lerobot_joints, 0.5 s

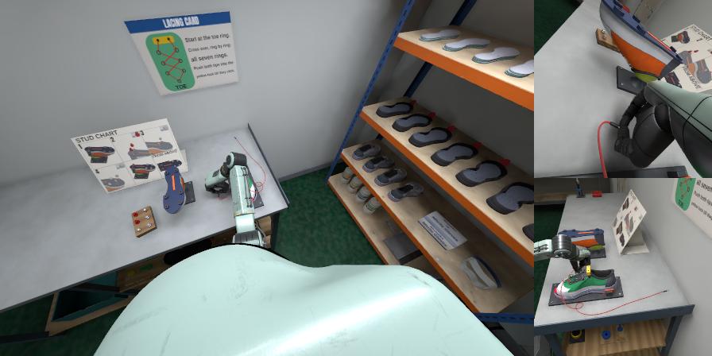R joints 18 23 83 35 -94 -69, 637 -51 30, 0 -1 -100, 54 84 -1, 0, tips 22 48 129, 25 63 131, 8 54 76, -13 51 68. Torso joints 712. Base. Camera 94 -36 822, 51 -28 -81, -48 -88 0
{"j1.pos": 17.8, "j2.pos": 23.0, "j3.pos": 82.6, "j4.pos": 35.0, "j5.pos": -93.6, "j6.pos": -69.2, "grip.pos": 0, "thumb_x.pos": 22.2, "thumb_y.pos": 47.6, "thumb_z.pos": 128.8, "index_x.pos": 25.4, "index_y.pos": 62.5, "index_z.pos": 131.1, "middle_x.pos": 7.8, "middle_y.pos": 54.4, "middle_z.pos": 75.7, "ring_x.pos": -13.4, "ring_y.pos": 51.3, "ring_z.pos": 67.5, "t1.pos": 711.6, "forward.pos": 0.0, "left.pos": 0.0, "turn_left.pos": 0.0}

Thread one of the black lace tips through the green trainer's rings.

{"j1.pos": 18.2, "j2.pos": 26.2, "j3.pos": 71.7, "j4.pos": 35.9, "j5.pos": -88.5, "j6.pos": -75.2, "grip.pos": 0, "thumb_x.pos": 26.2, "thumb_y.pos": 68.5, "thumb_z.pos": 114.8, "index_x.pos": 29.3, "index_y.pos": 43.2, "index_z.pos": 116.8, "middle_x.pos": 7.8, "middle_y.pos": 53.6, "middle_z.pos": 76.3, "ring_x.pos": -13.4, "ring_y.pos": 50.5, "ring_z.pos": 68.0, "t1.pos": 711.6, "forward.pos": 0.1, "left.pos": 0.0, "turn_left.pos": 0.0}
